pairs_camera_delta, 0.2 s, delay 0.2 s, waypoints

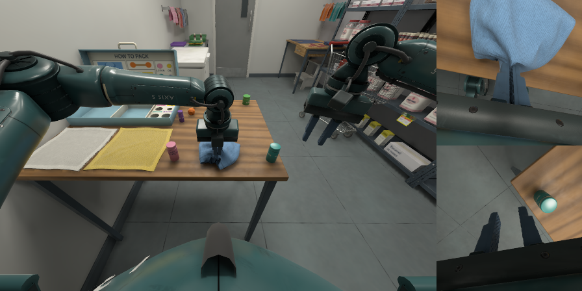R 259 -20 395, -5 76 65, -91 -30 28, 28. L -3 18 478, -1 62 78, 100 0 1, 3. Base. Head 0 42. Camera 408, 0 -74 -67

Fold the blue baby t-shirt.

R: position x=+0 y=+0 z=+0 | L: position x=+0 y=+37 z=-3 rotation rx=-1.3 ry=+0.2 rz=-0.5 grip=-3 | base forward=+0 left=+0 turn_left=+0.0
